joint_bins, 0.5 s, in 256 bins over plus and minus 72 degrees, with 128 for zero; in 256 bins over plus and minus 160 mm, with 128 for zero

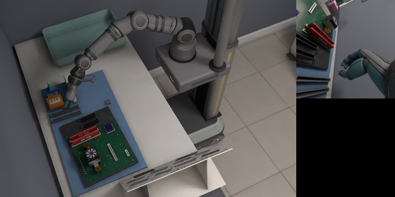R joints 17 58 40 59 -3 24 -70, 718 112 137, 45 -8 -89, 51 84 19, 13, tips 13 27 104, 19 52 106, 5 52 105. Torso joints 515. Base. Camera 723 1065 1398, -23 -54 -81, -91 42 -2

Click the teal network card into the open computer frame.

130 125 100 126 144 113 179 40 128 128 128 128 128 128 128 128 128 128 128 128 128
